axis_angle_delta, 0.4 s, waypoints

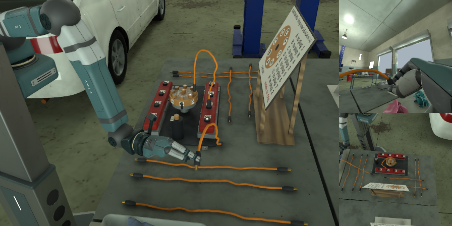R -55 -699 1130, 20 -89 -42, -61 -45 65, 3, tips 15 34 124, 16 59 125, 7 45 63. Base. Camera -604 -921 1660, 74 39 -55, 42 -91 -7

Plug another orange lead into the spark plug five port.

position: 0.0 0.0 0.0; rotation: 0.12 -0.57 -0.81 0.1; gripper: 0.0; thumb: 0.5 3.2 -1.5; index: 0.6 -3.0 -1.5; middle: 0.0 0.0 0.0
